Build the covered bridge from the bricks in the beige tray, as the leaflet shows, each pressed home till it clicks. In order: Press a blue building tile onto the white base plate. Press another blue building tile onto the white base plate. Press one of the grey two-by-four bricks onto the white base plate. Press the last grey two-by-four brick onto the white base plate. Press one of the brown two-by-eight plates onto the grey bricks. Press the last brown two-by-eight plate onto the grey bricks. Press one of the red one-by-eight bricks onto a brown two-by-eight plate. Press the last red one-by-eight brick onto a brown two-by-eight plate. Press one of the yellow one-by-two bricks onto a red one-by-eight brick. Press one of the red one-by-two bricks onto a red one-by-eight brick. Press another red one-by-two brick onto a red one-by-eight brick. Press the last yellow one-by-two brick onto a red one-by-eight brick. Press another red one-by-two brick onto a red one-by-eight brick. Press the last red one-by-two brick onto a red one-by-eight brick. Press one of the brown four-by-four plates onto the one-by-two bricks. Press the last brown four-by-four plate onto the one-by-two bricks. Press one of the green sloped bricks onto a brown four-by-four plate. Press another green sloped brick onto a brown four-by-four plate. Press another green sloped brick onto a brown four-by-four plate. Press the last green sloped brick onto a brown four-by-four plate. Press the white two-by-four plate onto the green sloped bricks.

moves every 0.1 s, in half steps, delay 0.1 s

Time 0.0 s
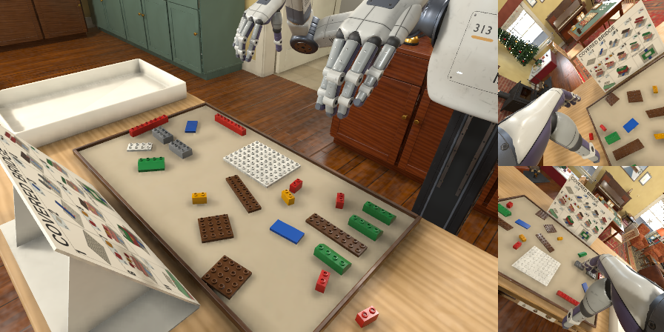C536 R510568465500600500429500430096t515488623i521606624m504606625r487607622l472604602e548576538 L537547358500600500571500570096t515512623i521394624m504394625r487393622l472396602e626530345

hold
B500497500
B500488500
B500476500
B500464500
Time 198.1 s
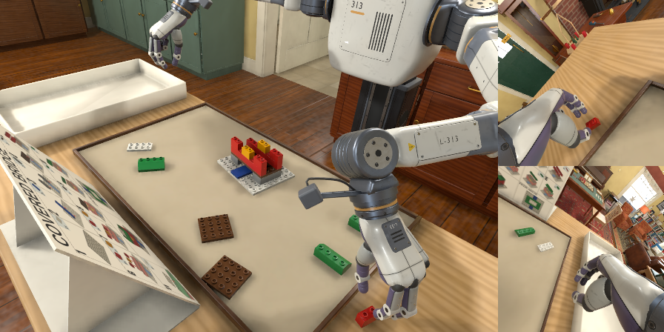C536 R443585489500600501415500447017t515530624i524563625m507563625r490540566l479539560e481546584 L552616323500600501453499588027t515474624i524433626m506432626r490460566l479461559e618563375

hold
hold
hold
L501518499
L501532499
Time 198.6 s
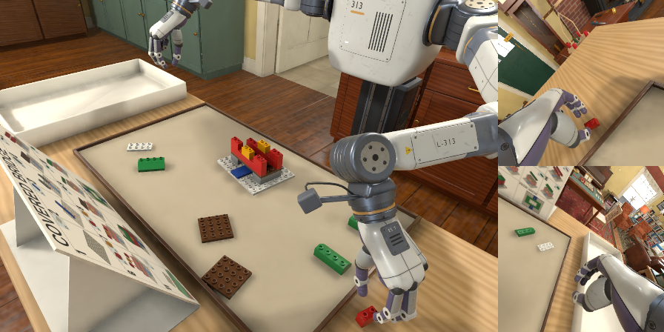C536 R443585489500600501415500447017t515530624i524563625m507563625r490540566l479539560e481546584 L552617323500600500453500588027t515474624i524433626m506432626r490460566l479461559e617563376

L501540499
L500536497
L501528499
L500518500
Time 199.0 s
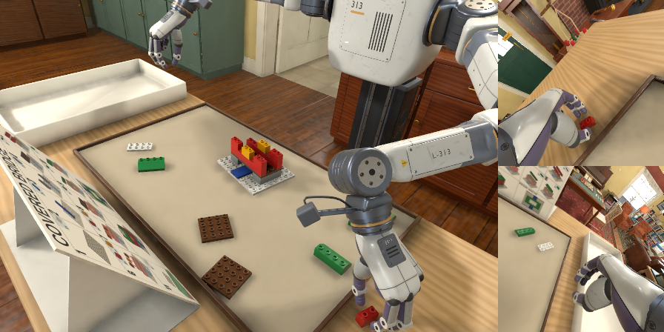C536 R443585489500600501415500447017t515530624i524563625m507563625r490540566l479539560e481546584 L552625322500600500453500588027t515474624i524433626m506432626r490460566l479461559e617567376

L501508499
hold
hold
L500500500
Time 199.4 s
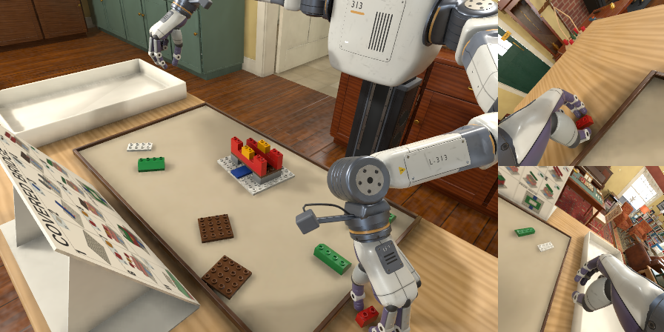C536 R443585489500600501415500447017t515530624i524563625m507563625r490540566l479539560e481546584 L552626322500600500453500588027t515474624i524433626m506432626r490460566l479461559e617567377

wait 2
Lt500495500i500507500m500506500
hold
Lt500495500i500507500m500506500
Lt500496500i500507499m500506499
Lt500496500i500507500m500506500
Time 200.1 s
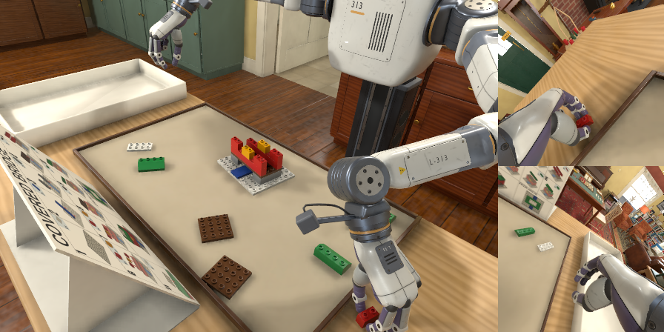C536 R443585489500600501415500447017t515530624i524563625m507563625r490540566l479539560e481546584 L552626322500600500453500588015t515469624i524440626m506438626r490460566l479461559e617567377

Lt500501500i500503500m500506500
Lt500495499i499502499m500501499
Lt501488496i498505497m500503497r500500498l500500498
Lt502480494i498507497m500505497r500500497
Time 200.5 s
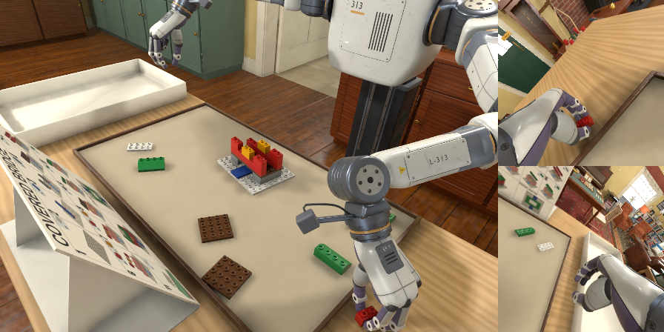C536 R443585489500600501415500447017t515530624i524563625m507563625r490540566l479539560e481546584 L552626322500600500453500588013t515470625i524443626m506442626r490460566l479461559e617567377

Li498508497m500507497l501500497
Li498509497m500508497r500500497
Li498510496r500500497l501499498
Lm499508496l500500498
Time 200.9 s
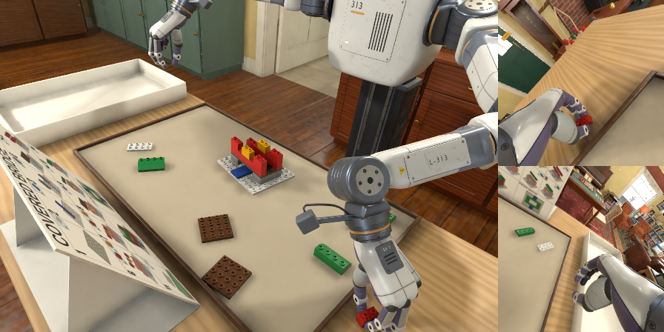C536 R443585489500600501415500447017t515530624i524563625m507563625r490540566l479539560e481546584 L552626322500600500453500588011t515467624i523442626m507441625r490460563l479461556e617567377

Lr500500497l500500498
hold
L500498500i499509497r500499497l500499498
L500488500
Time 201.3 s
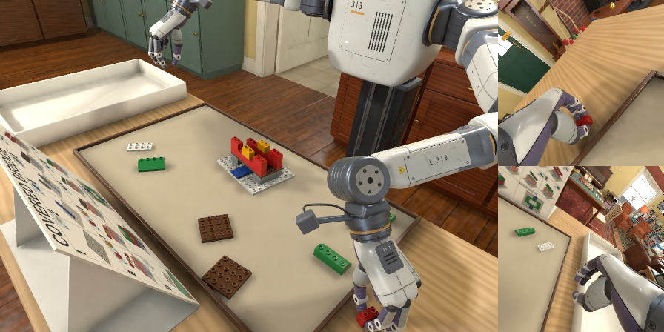C536 R443585489500600501415500447017t515530624i524563625m507563625r490540566l479539560e481546584 L552626322500600500453500588010t515468624i523443625m506442625r490460560l479460554e617567377

L500472500
L498448504500506500500r500499498l500499498
L495432512500514500500
L482434540500524500500e525472491
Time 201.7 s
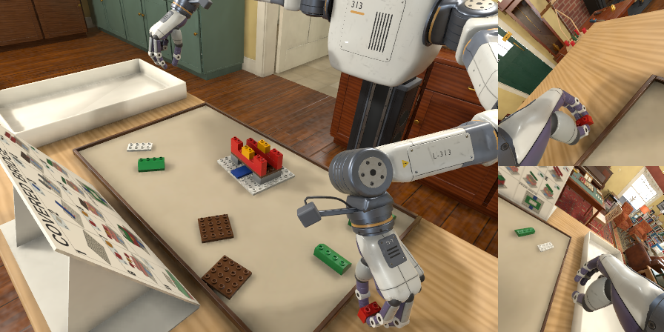C536 R443585489500600501415500447017t515530624i524563625m507563625r490540566l479539560e481546584 L552619323500600500455500589010t515468624i524443626m506441625r490459557l478459552e619564376

L469450571500532500500r500499499e523476493
L458468597501536499500e516488497
L455480605501536499500e507496499
L453484607503536500500e497498500
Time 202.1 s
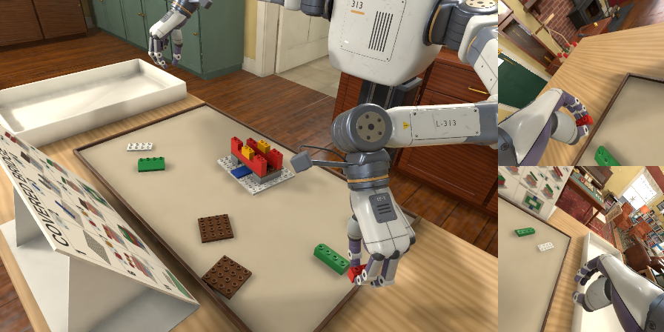C536 R443585489500600500415500447017t515530624i524563625m507563625r490540566l479539560e481546584 L546610337500600499475501597010t515468624i524443626m506441625r490458556l478459551e622561375

L453486607503536500500e490498501
L455484605500534500500e483498502
L453486607500534500500e476498503
L453486607500536500500
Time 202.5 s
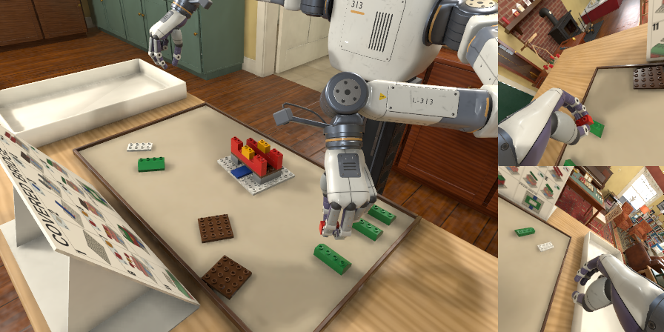C536 R443585489500600501415500447017t515530624i524563625m507563625r490540566l479539560e481546584 L537607358500600499498501600010t515468624i524443626m506441625r490458556l478459551e619560375

L453486607501536499500
L455484605501536499500
L455484605503534500500e457498509
L453484607501536501500e451494512
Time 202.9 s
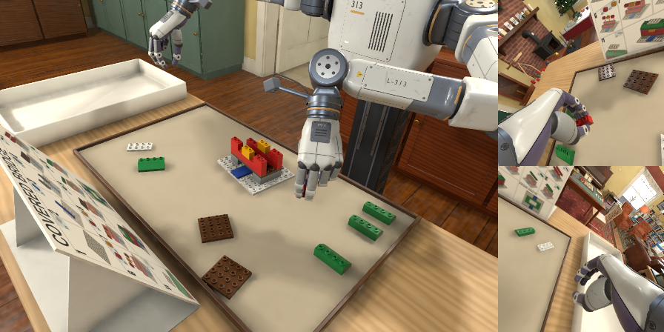C536 R443585489500600501415500447017t515530624i524563625m507563625r490540566l479539560e481546584 L528604379501600500523500597010t515468624i524443626m506441625r490458556l478459551e611561376

L455486605500536500500e448496514
L455488605500536500500e444496518
L455492605501534499500e441498521
L453494607503534500500e441500524
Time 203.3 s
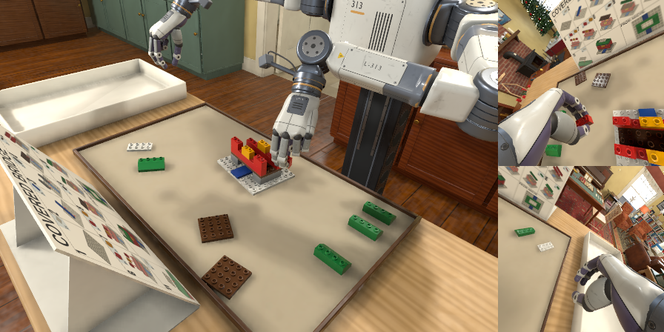C536 R443585489500600501415500447017t515530624i524563625m507563625r490540566l479539560e481546584 L519601400500600499546500589010t515468624i524443626m506441625r490458556l478459551e600560380

L453496607501534501500e439502528
L453494607500536500500e439500531
L455498605500536500500e437498535
L461508591500532500500
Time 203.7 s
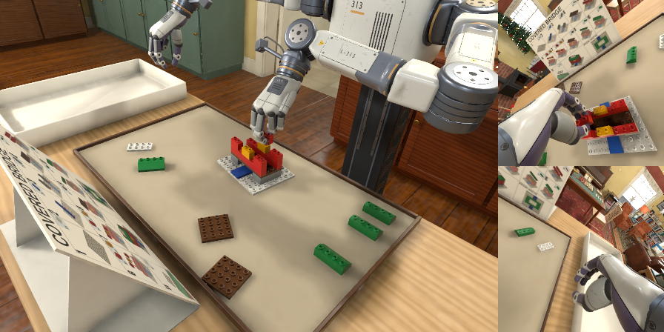C536 R443585489500600501415500447017t515530624i524563625m507563625r490540566l479539560e481546584 L510600421500600500566500575010t515468624i524443626m506441625r490458556l478459551e587560386

L468522575501528501500
L481534544500520500500
L492538518500512500500
L499528501
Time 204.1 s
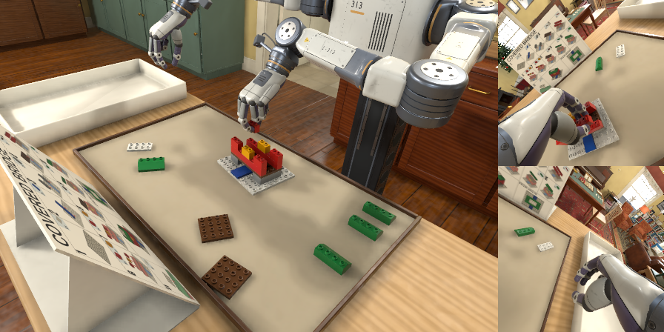C536 R443585489500600501415500447017t515530624i524563625m507563625r490540566l479539560e481546584 L504605434501600499577500563010t515468624i524443626m506441625r490458556l478459551e582563390

L501516499
L501506499501500501500
hold
hold
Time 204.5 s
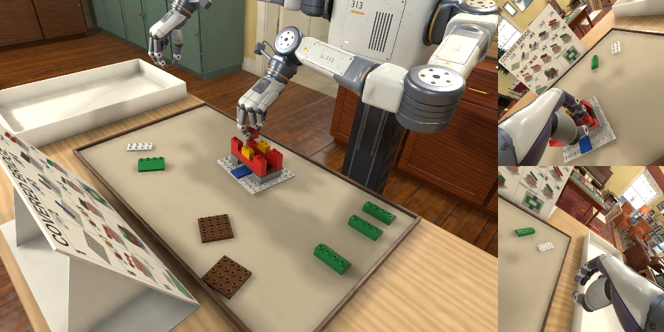C536 R443585489500600501415500447017t515530624i524563625m507563625r490540566l479539560e481546584 L504608434500600500578500562010t515468624i524443626m506441625r490458556l478459551e583564390

hold
hold
L500506500500498500500
L500512497
L500516497500498503500
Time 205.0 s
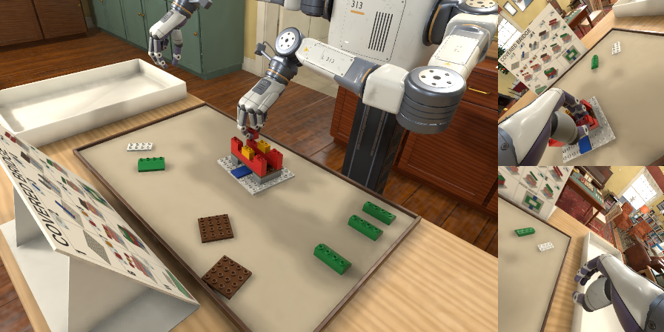C536 R443585489500600501415500447017t515530624i524563625m507563625r490540566l479539560e481546584 L504609434500600500578500563010t515468624i524443626m506441625r490458556l478459551e583565390

L500512497
L501506499
hold
hold
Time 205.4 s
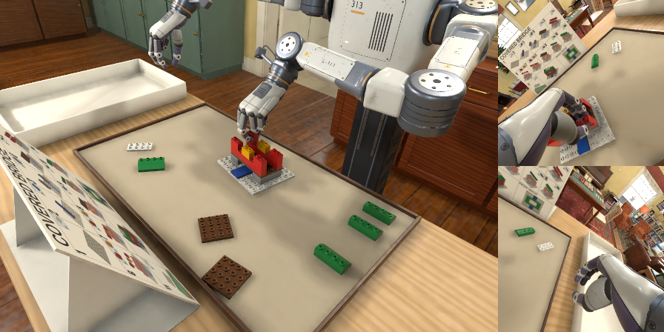C536 R443585489500600500415500447017t515530624i524563625m507563625r490540566l479539560e481546584 L505611433499600500577501563010t515468624i524443626m506441625r490458556l478459551e584566390

hold
Lm500507497r499499500
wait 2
L500502500500498500500
L499502499
L497502497
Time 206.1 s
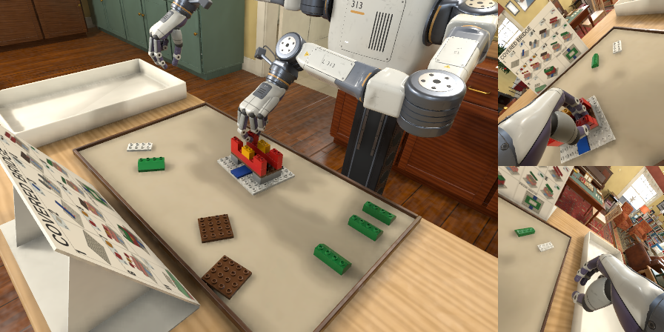C536 R443585489500600501415500447017t515530624i524563625m507563625r490540566l479539560e481546584 L505611433499600500577501564010t515468624i524443626m506441625r490457556l478459551e584566390

L496502496
L499502496
L503502497
L507502502
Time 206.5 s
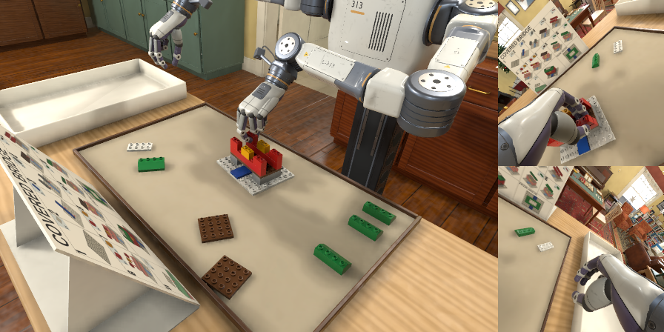C536 R443585489500600500415500447017t515530624i524563625m507563625r490540566l479539560e481546584 L504611433499600500577501564010t515468624i524443626m506441625r490457556l478459551e584566390

L505502506
L500502506
L494502503
L496508498e497494500
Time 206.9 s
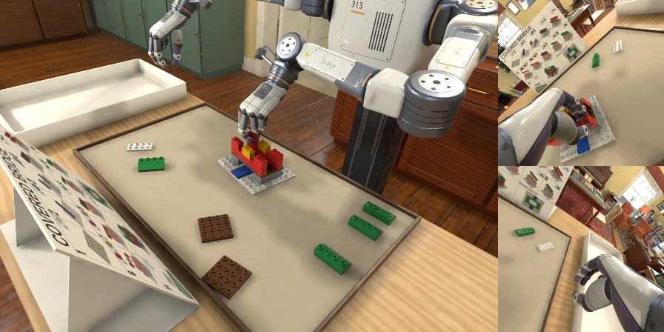C536 R443585489500600501415500447017t515530624i524563625m507563625r490540566l479539560e481546584 L505611433499600500577501564010t515468624i524443625m506441625r490457556l478459551e584566390

L499512499e501498499
L500516497
L499516499
L499516499
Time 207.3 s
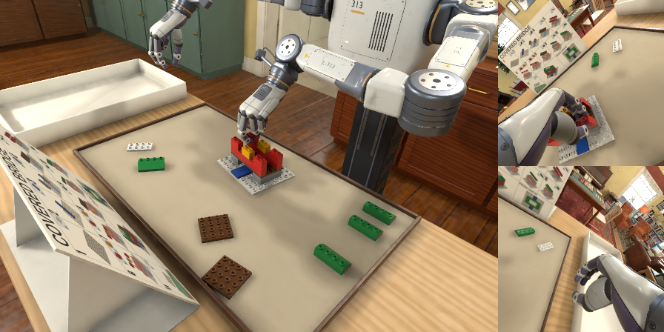C536 R443585490500600500415500447017t515530624i524563625m507563625r490540566l479539560e481546584 L505612433498600500577502564010t515468624i524443625m506442625r490457556l478459551e584566390

L499514499
L499510499
L499506499
L499506499
hold
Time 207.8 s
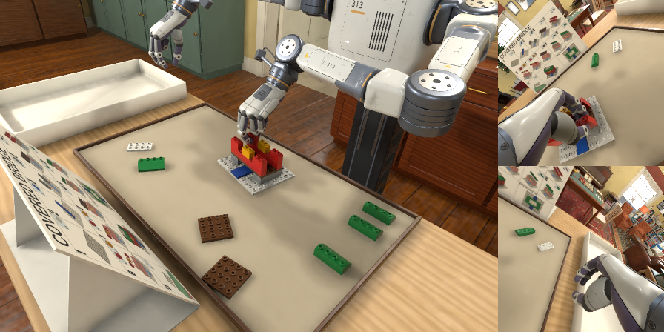C536 R443585489500600500415500447017t515530624i524563625m507563625r490540566l479539560e481546584 L505612433498600500577501564010t515468624i524443625m506442625r490457556l478459551e584566390

hold
L499504499t501491498i499505499m500503499
L499502499t500501500i500501500m500501500
L499500499t500502500i500498500m500498500
L499498499t500504500i500496500m500496500
L500490500
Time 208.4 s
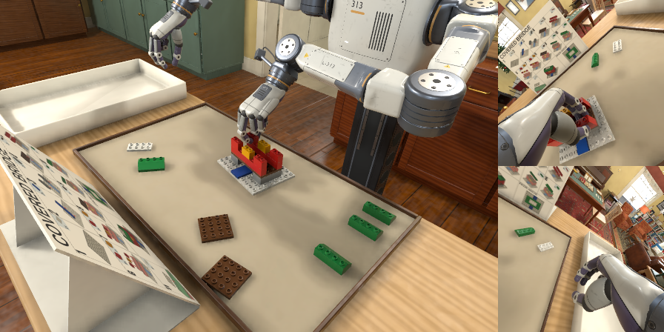C536 R443585489500600501415500447017t515530624i524563625m507563625r490540566l479539560e481546584 L504612433499600500577501564014t515470625i524442626m506440625r490457556l478459551e584566390

L500478500
L500466500t500499500i500497500m500499500r500501502l500501502
L500460500m500499500r500503504l500501503
L500470500t500498500r500502506l501503504
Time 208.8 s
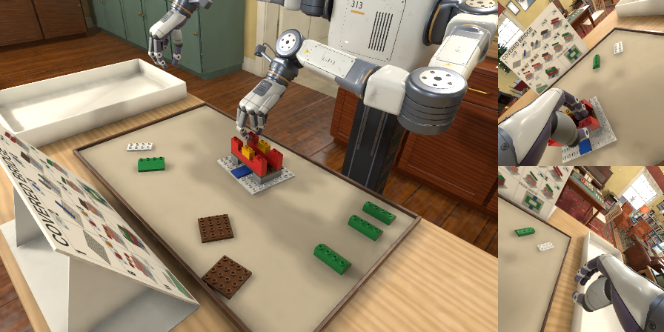C536 R443585489500600501415500447017t515530624i524563625m507563625r490540566l479539560e481546584 L504607433499600500577501564019t515472625i524438626m507437625r490458557l478459552e583563390

Li499499500r500500504l501501505
Lr500500503
Lr500500502l500500503
Lr500500502
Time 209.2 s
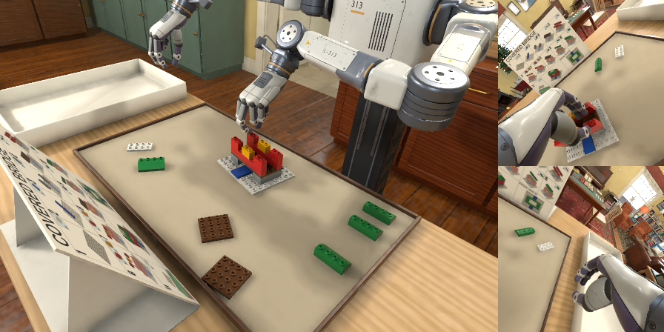C536 R443585489500600501415500447017t515530624i524563625m507563625r490540566l479539560e481546584 L505604433499600500577501564019t515470625i523436626m507436625r490459563l478461557e583562390

Lt500501500i500498500
Lt500510502i500488502m499507494
Lt500524502i498473502m498518477r500500501
Lt500535499i494468499m499518462l501500501
Lt500530497i495471496m500510461r500500501
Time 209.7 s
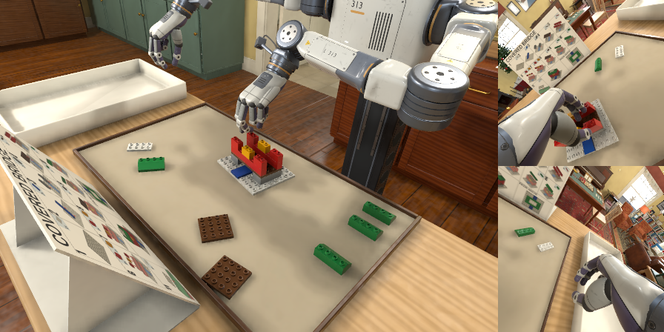C536 R443585489500600501415500447017t515530624i524563625m507563625r490540566l479539560e481546584 L505604433499600500577501564037t515486627i523417628m506450610r490459565l478461558e583562390

Lt500520496m501504476r500501501
Li496492498
Lm500500495
hold
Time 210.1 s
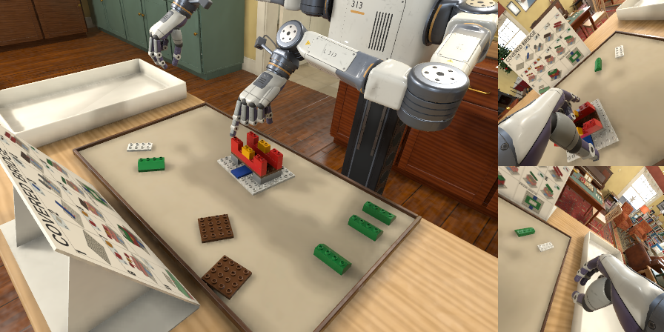C536 R443585489500600501415500447017t515530624i524563625m507563625r490540566l479539560e481546584 L505604433499600500577501564070t515511623i517395624m506458578r490460566l479461559e583562390

Lt500498501i499501501
L498496491t501484501i500512501
L493492474500502500500t500483499i500511501
L486490448500506500500i500514495
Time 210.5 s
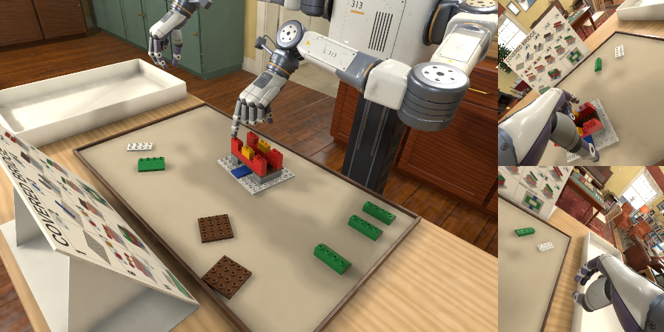C536 R443585489500600501415500447017t515530624i524563625m507563625r490540566l479539560e481546584 L504604432499600500577501564058t515503625i515403625m506456575r490460566l479461559e584562389

L480494424500512500500t500492493i500513488e534482475
L475498407500518500500t500493490i500508490
L471500394500520500500t500497495i500503493
L469502388500520500500t500496492i500502495
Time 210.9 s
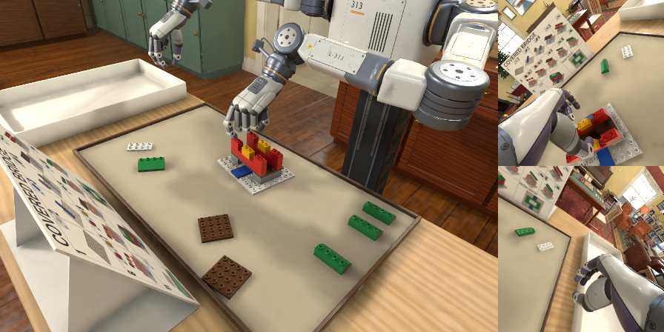C536 R443585489500600500415500447017t515530624i524563625m507563625r490540566l479539560e481546584 L500603417499600500582501557037t515489616i515418615m506456575r490460566l479461559e592559384

L469504388500520500500t500498499i500503499m500500499
L469512388500522500500t500493498i500507499m501500497r500499498l500499498
L470522392500522500500t500499500i500501500m501500500r500500501l500500501e512504495
L471532394500520500500t500496498i500503498m500500499r500500499l500500499e504504499
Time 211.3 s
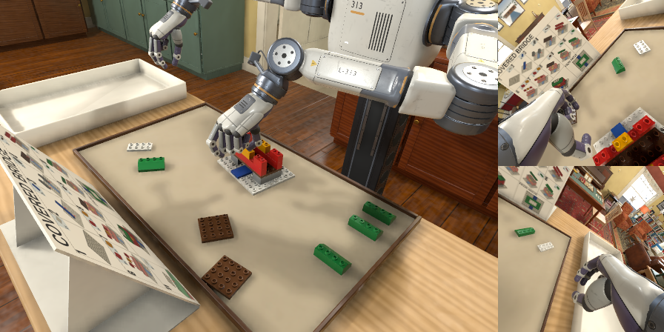C536 R443585489500600500415500447017t515530624i524563625m507563625r490540566l479539560e481546584 L494604395500600500590500544030t515485613i515423612m506456573r490460565l479461558e596560382

L471538397499520501500t501494498i501504498m500500497r500500497l500500498
L472542404499518501500t500501500i500498500m500500501r500500501l501500500
L475544415499518501500t500504498i499496500r500500502l500500502
L482542438500514500500r500500502l500500502
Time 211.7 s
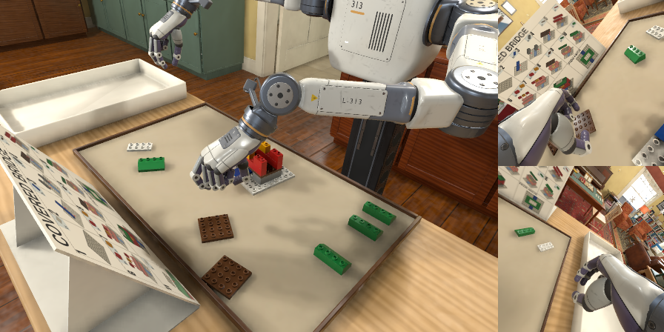C536 R443585489500600501415500447017t515530624i524563625m507563625r490540566l479539560e481546584 L488612375500600500595500532028t515483611i516423611m506456573r490460565l479461558e594563383

L490540466500510500500i500498499r500500501
L496532487
L497520497499502501500
hold
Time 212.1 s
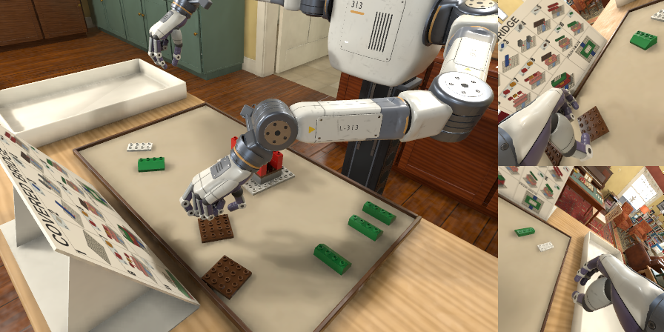C536 R443585489500600501415500447017t515530624i524563625m507563625r490540566l479539560e481546584 L487619368500600500597499526033t515487609i515420610m506456574r490460566l478461560e591566385

L499504501
hold
hold
hold
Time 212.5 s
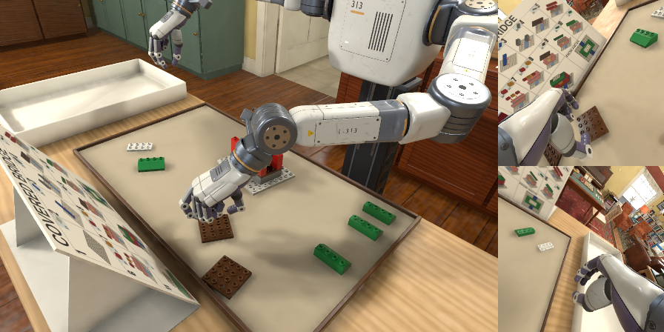C536 R443585489500600501415500447017t515530624i524563625m507563625r490540566l479539560e481546584 L486619368500600500597500526033t515487609i515420610m506456574r490460566l478461560e591566385

L503514500
L503528500
L501536499
L500532500
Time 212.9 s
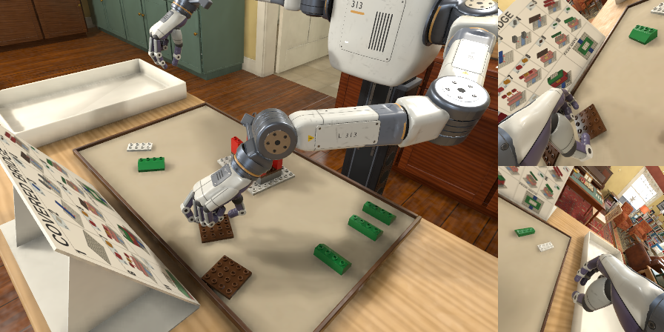C536 R443585489500600501415500447017t515530624i524563625m507563625r490540566l479539560e481546584 L487624368500600500597500526033t515487609i515420610m506456574r490460566l478461559e591568386

L500524500
L501516501
L500508500
hold
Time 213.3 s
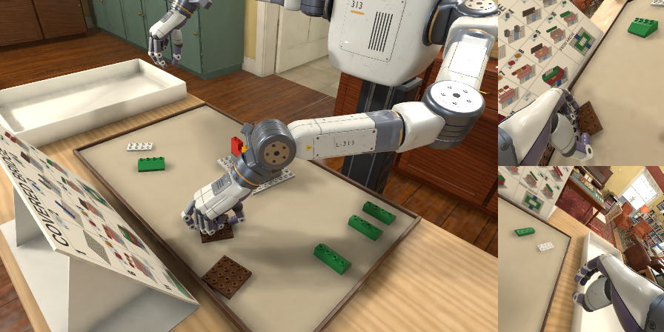C536 R443585489500600501415500447017t515530624i524563625m507563625r490540566l479539560e481546584 L487627368500600500597500526033t515487609i515420610m506456574r490460566l478461559e591570387

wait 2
Lt501495497i501505498
hold
Lt501495498
Lt499500500i499500500
